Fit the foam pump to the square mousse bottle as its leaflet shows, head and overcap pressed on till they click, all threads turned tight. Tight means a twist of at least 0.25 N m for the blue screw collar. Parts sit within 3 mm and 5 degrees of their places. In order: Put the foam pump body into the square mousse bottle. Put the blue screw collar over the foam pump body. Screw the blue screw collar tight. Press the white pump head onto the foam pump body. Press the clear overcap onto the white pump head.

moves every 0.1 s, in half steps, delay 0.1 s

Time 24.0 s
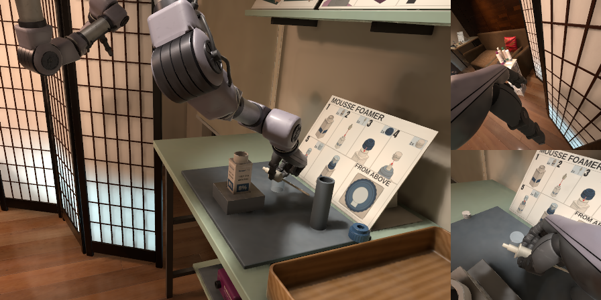C520 R539595480474593525572501570016t515531623i522561625m505562624r488543556l472539551e487514396 L377534606512594533594500465096t515512623i526395624m505394625r484394622l460398603e366530517

R478472547498462504500
R478478552499462502500
R476486553497462501500
R473492554497462503500
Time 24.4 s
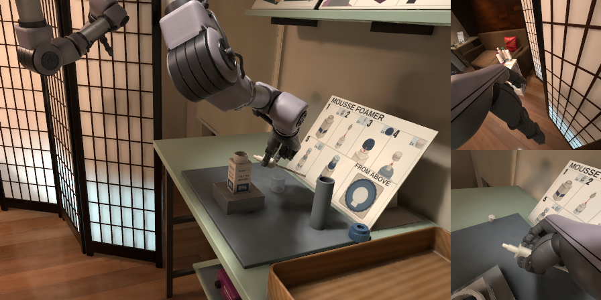C520 R534589489467593515550504586015t514531624i522561625m505562624r488543556l472539551e490517403 L377534606512594533594500465096t515512623i526395624m505394625r484394622l460398603e366530517

R472498551497464503500
R472504551497464501500
R467510547497462501500
R466516544497462501500
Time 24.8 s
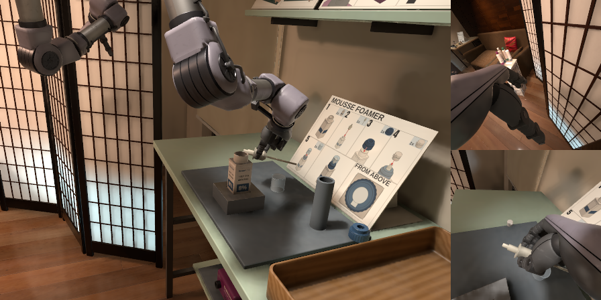C520 R528590500464593503525506597015t514531624i522561625m505562624r488543556l472539551e490523417 L377534606512594533594500465096t515512623i526395624m505394625r484394622l460398603e366530517

R465522537497464503500
R461528531497464503500
R460530524496464500500
R459534515496464500500
